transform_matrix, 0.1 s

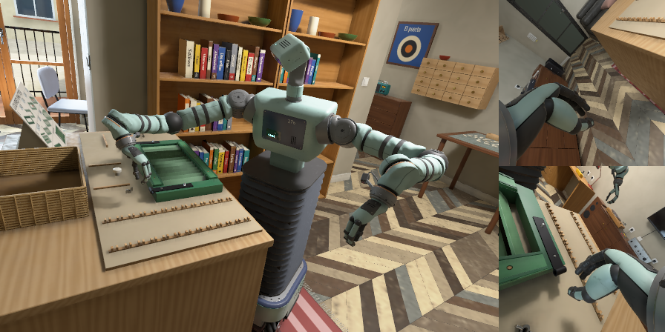R 581 -301 98, 0 2 -100, 5 100 2, 23, tips 13 21 104, 20 58 105, 5 58 105. L 523 399 161, 0 0 -100, -94 34 0, 12, tips 12 -27 104, 20 -51 105, 6 -52 105. Base. Camera 1218 422 600, -82 -41 -40, -50 86 13
right matrix: -0.998 0.055 0.001 0.581 0.055 0.998 0.018 -0.301 0.000 0.018 -1.000 0.098; gripper: 0.023; thumb: 0.013 0.021 0.104; index: 0.020 0.058 0.105; middle: 0.005 0.058 0.105
left matrix: -0.343 -0.939 -0.002 0.523 -0.939 0.343 -0.002 0.399 0.003 0.002 -1.000 0.161; gripper: 0.012; thumb: 0.012 -0.027 0.104; index: 0.020 -0.051 0.105; middle: 0.006 -0.052 0.105
base: 0.000 0.000 0.000

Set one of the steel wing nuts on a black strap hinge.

right matrix: -0.999 -0.032 -0.002 0.573 -0.032 0.999 0.006 -0.354 0.002 0.006 -1.000 0.099; gripper: 0.024
left matrix: -0.343 -0.939 -0.003 0.523 -0.939 0.343 -0.003 0.399 0.003 0.002 -1.000 0.161; thumb: 0.013 -0.027 0.104
